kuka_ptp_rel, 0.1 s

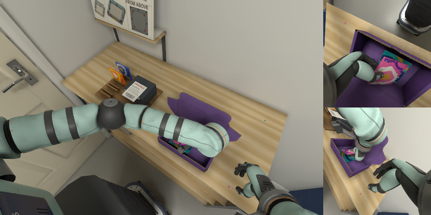R joints 32 58 -11 121 99 -97 50, 447 -230 178, -7 12 -99, 88 48 0, 26, tips 13 20 105, 18 59 105, 3 58 105. L joints 79 1 -65 57 88 -116 10, 501 -43 64, 24 74 -62, -9 66 75, 1, tips 12 -32 104, 18 -45 105, 4 -46 105. Torso joints 291. Base. Camera 281 -133 646, 36 40 -84, 68 -73 -6

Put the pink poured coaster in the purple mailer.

L: PTP_REL {A1 -0.17, A2 -0.44, A3 -0.17, A4 -0.69, A5 -0.55, A6 0.67, A7 -0.43}
L: GRIP(0.0)
